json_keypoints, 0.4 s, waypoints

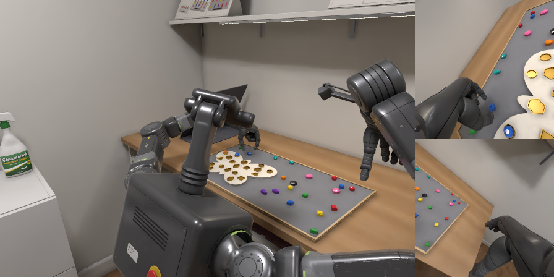R 435 -275 245, 0 0 -100, 100 0 0, 96, tips 15 -12 123, 21 106 124, 4 106 125, -13 107 122, -28 104 102. L 666 324 45, 0 1 -100, -85 53 0, 20, tips 15 -23 124, 15 -72 125, 7 -43 74, -10 -40 66, -22 -39 59. Base. Camera -215 -515 561, 58 73 -36, 77 -63 -6
{"right": {"points": [435.4, -274.8, 365.3, 377.2, -275.0, 245.4, 493.2, -274.9, 245.2], "thumb": [15.0, -12.0, 123.1], "index": [21.1, 105.6, 124.2], "middle": [4.0, 106.3, 125.3], "ring": [-12.5, 106.7, 121.6], "little": [-28.2, 104.4, 102.2]}, "left": {"points": [665.4, 323.4, 165.1, 648.6, 334.7, 45.2, 682.5, 313.6, 45.0], "thumb": [15.1, -22.5, 124.4], "index": [15.2, -71.7, 125.4], "middle": [6.6, -43.3, 73.9], "ring": [-9.7, -39.8, 65.7], "little": [-21.5, -39.0, 59.2]}, "base": [0.0, 0.0, 0.000]}

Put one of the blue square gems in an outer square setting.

{"right": {"points": [435.9, -275.0, 364.8, 377.8, -275.1, 244.9, 493.8, -275.1, 244.7]}, "left": {"points": [664.3, 324.7, 152.4, 653.5, 331.3, 32.3, 675.4, 317.4, 32.4], "thumb": [15.1, -33.5, 124.4], "index": [15.2, -60.7, 125.4], "middle": [6.6, -43.2, 74.0], "ring": [-9.8, -40.0, 65.4], "little": [-21.1, -39.1, 58.9]}, "base": [-0.3, -0.1, 0.000]}
